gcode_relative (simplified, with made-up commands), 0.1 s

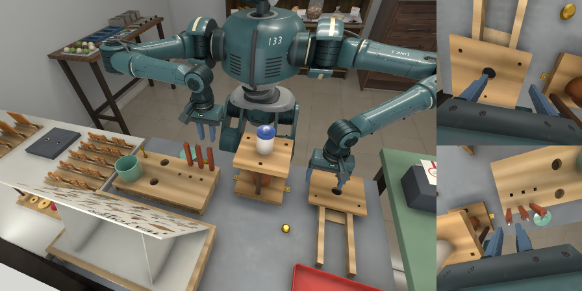R 354 -101 932, 0 0 -100, -1 -100 0, 27. L 328 287 798, 0 0 -100, -2 -100 0, 87. Base. Camera 851 144 1418, -66 -28 -69, -32 94 -7

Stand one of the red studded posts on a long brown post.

T2 G91 G1 X0.0 Y0.1 Z-1.0
